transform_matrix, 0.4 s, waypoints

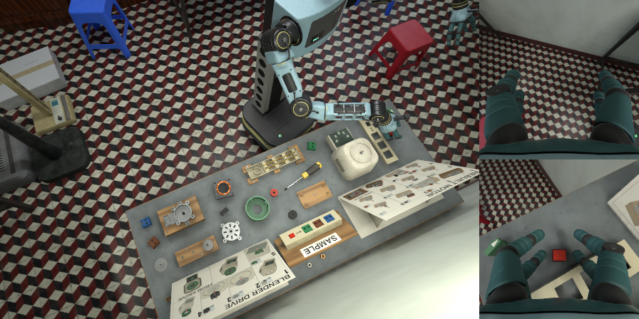R 615 45 848, 48 48 -74, 71 -71 0, 42, tips 19 -29 131, 19 29 131, -19 30 131, -19 -29 131. L 498 593 957, 67 -1 -74, -2 -100 0, 112, tips 19 66 131, 19 -66 131, -19 -66 131, -19 66 131. Base. Camera 600 -856 2043, -27 22 -94, 65 76 -1
right matrix: 0.522 0.707 0.477 0.615 0.518 -0.707 0.481 0.045 0.678 -0.004 -0.736 0.848; gripper: 0.042; thumb: 0.019 -0.029 0.131; index: 0.019 0.029 0.131; middle: -0.019 0.030 0.131; ring: -0.019 -0.029 0.131
left matrix: 0.744 -0.015 0.668 0.498 -0.009 -1.000 -0.013 0.593 0.668 0.003 -0.744 0.957; gripper: 0.112; thumb: 0.019 0.066 0.131; index: 0.019 -0.066 0.131; middle: -0.019 -0.066 0.131; ring: -0.019 0.066 0.131
base: 0.000 0.000 0.000

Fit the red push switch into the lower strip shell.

right matrix: 0.522 0.706 0.478 0.615 0.518 -0.708 0.480 0.044 0.677 -0.003 -0.736 0.840; gripper: 0.041; index: 0.019 0.030 0.131; middle: -0.019 0.029 0.131
left matrix: 0.744 -0.015 0.668 0.498 -0.009 -1.000 -0.013 0.593 0.668 0.004 -0.744 0.957
